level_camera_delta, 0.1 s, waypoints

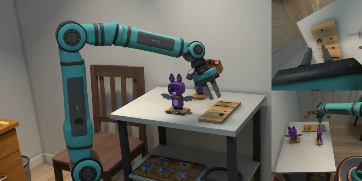R 306 534 1593, 35 91 -20, -69 40 60, 32. Camera 642, -3 28 96, 99 10 0

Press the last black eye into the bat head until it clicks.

R510514499502497520500
